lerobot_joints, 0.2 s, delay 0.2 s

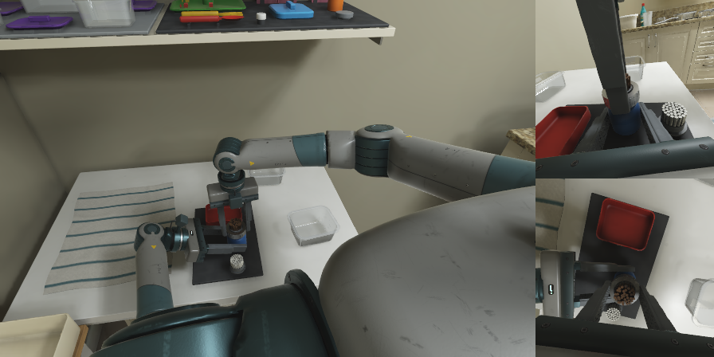R joints 73 -6 -92 65 -106 83 -110, 609 143 88, -1 0 -100, 3 -100 0, 58. L joints 21 13 1 71 -100 91 -88, 610 137 34, 8 -92 -37, -100 -9 0, 57. Torso joints 764. Camera 10 206 762, 75 -20 -63, -25 -97 1
{"right_j1.pos": 72.6, "right_j2.pos": -5.7, "right_j3.pos": -92.0, "right_j4.pos": 64.9, "right_j5.pos": -105.6, "right_j6.pos": 82.5, "right_j7.pos": -110.1, "right_grip.pos": 45, "left_j1.pos": 21.1, "left_j2.pos": 12.9, "left_j3.pos": 1.4, "left_j4.pos": 70.6, "left_j5.pos": -100.4, "left_j6.pos": 91.3, "left_j7.pos": -88.1, "left_grip.pos": 44, "t1.pos": 764.1}

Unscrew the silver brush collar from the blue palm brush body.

{"right_j1.pos": 73.4, "right_j2.pos": -5.7, "right_j3.pos": -93.2, "right_j4.pos": 65.0, "right_j5.pos": -104.3, "right_j6.pos": 81.6, "right_j7.pos": -126.6, "right_grip.pos": 38, "left_j1.pos": 21.1, "left_j2.pos": 12.9, "left_j3.pos": 1.4, "left_j4.pos": 70.6, "left_j5.pos": -100.4, "left_j6.pos": 91.2, "left_j7.pos": -88.1, "left_grip.pos": 37, "t1.pos": 764.1}
